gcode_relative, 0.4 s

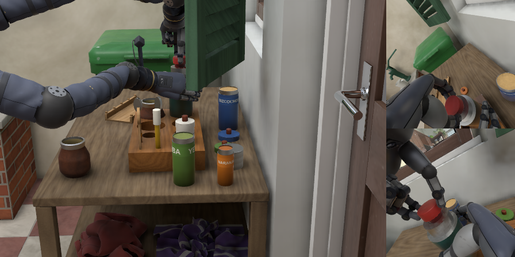R 656 241 880, 23 87 -44, 97 -26 0, 94, tips 15 -8 124, 21 101 125, 4 101 126, -12 102 122, -28 101 104. L 656 246 966, -1 0 -100, 3 -100 0, 34, tips 15 -19 125, 24 -68 125, 6 -68 126, -10 -43 56, -22 -42 51. Base. Camera 660 -1322 1321, 2 94 -35, 100 -3 -1

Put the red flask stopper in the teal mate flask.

T1 G91 G1 X0.0 Y0.0 Z0.0 A0.0 B0.0 C0.0 S93.8
T2 G91 G1 X0.2 Y0.0 Z-4.5 A0.0 B0.0 C0.0 S19.4
